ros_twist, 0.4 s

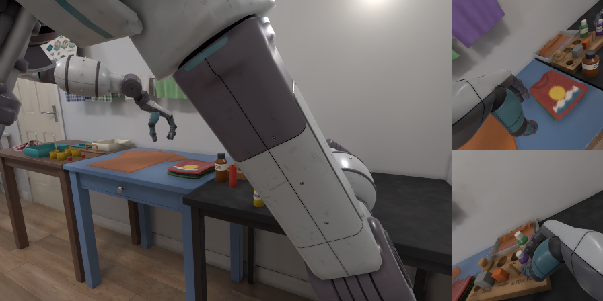R 808 -92 859, 11 88 -46, 99 -14 -3, 20, tips 21 35 153, 30 77 155, 6 75 154. L 633 433 956, 0 0 -100, -99 15 0, 60, tips 22 -18 153, 30 -98 154, 6 -98 154. Base. Camera -110 -418 1120, 81 55 -21, 56 -83 -1

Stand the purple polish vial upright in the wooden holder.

right_twist: {linear: {x: -0.002, y: 0.000, z: -0.016}, angular: {x: 0.00, y: 0.00, z: 0.00}}
right_gripper: {position: 0.006}
right_thumb: {thumb_x: 0.000, thumb_y: 0.000, thumb_z: 0.000}
right_index: {index_x: 0.000, index_y: 0.000, index_z: 0.000}
right_middle: {middle_x: 0.000, middle_y: 0.000, middle_z: 0.000}
left_twist: {linear: {x: 0.000, y: 0.000, z: 0.000}, angular: {x: 0.00, y: 0.00, z: 0.00}}
left_gripper: {position: 0.060}
left_thumb: {thumb_x: 0.000, thumb_y: 0.000, thumb_z: 0.000}
left_index: {index_x: 0.000, index_y: 0.000, index_z: 0.000}
left_middle: {middle_x: 0.000, middle_y: 0.000, middle_z: 0.000}
cmd_vel: {linear: {x: 0.000, y: 0.000}, angular: {z: 0.000}}
